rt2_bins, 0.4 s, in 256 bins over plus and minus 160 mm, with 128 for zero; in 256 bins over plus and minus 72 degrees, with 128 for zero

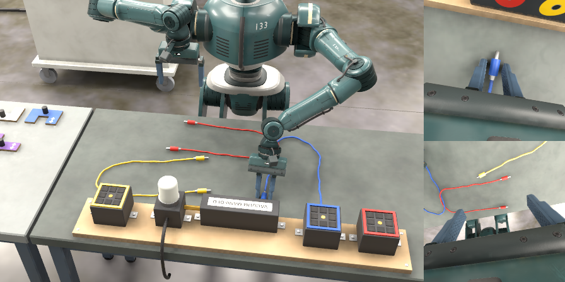R 385 -158 303, 0 0 -100, 0 -100 0, 110. L 549 114 15, 46 -4 -89, -9 -100 0, 28. Base. Camera 1657 130 1185, -75 -12 -65, -14 99 -2

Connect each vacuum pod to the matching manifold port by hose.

0 128 128 128 128 128 128 0 128 128 128 128 128 128 255 128 128 128
